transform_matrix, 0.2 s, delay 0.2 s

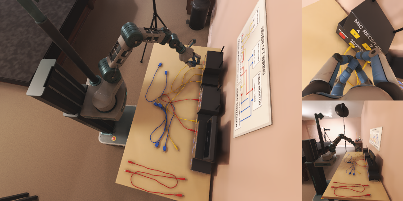R 654 358 106, 61 -5 -79, -9 -100 -1, 2, tips 0 -9 157, 25 0 156, 0 12 157, 8 0 142. Base. Camera 506 -336 1064, -13 36 -92, 99 11 -10
matrix: 0.785 -0.087 0.614 0.654 -0.072 -0.996 -0.050 0.358 0.616 -0.005 -0.788 0.106; gripper: 0.002; thumb: 0.000 -0.009 0.157; index: 0.025 0.000 0.156; middle: 0.000 0.012 0.157; ring: 0.008 0.000 0.142
base: 0.000 0.000 0.000

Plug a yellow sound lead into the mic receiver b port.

matrix: 0.785 -0.077 0.614 0.658 -0.065 -0.997 -0.043 0.348 0.616 -0.006 -0.788 0.108; gripper: 0.000; thumb: 0.000 0.001 0.152; index: 0.024 0.000 0.155; middle: 0.000 0.004 0.154; ring: 0.007 0.000 0.143
